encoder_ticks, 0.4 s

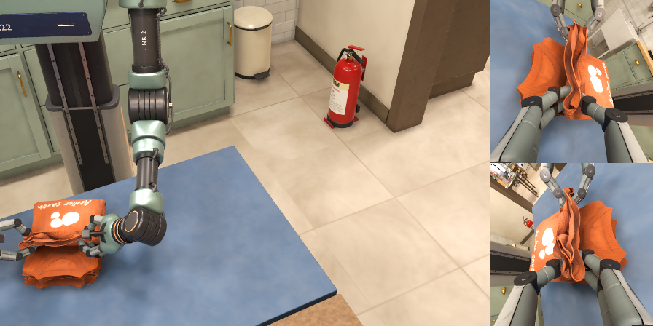R joints 16 -1 63 44 -106 16, 394 -68 109, -41 68 -61, 83 1 -55, 1, tips 0 -13 146, 12 6 147, -12 5 148. L joints 15 -2 64 44 -105 17, 395 65 109, -40 -68 -61, -83 -1 56, 3, tips 0 13 147, 12 -6 147, -12 -9 146. Torso joints 895. Base. Camera 1273 370 1162, -73 6 -68, 8 100 1
2225,2033,2767,2545,841,2226,1,0,-13,146,12,6,147,-12,5,148,2221,2031,2773,2548,848,2238,3,0,13,147,12,-6,147,-12,-9,146,895,0,0,2048

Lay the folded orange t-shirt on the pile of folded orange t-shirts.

2296,2034,2613,2538,877,2193,0,0,18,128,12,-19,133,-12,-21,132,2292,2033,2616,2545,886,2203,0,0,-20,127,12,18,133,-12,13,134,895,0,0,2048
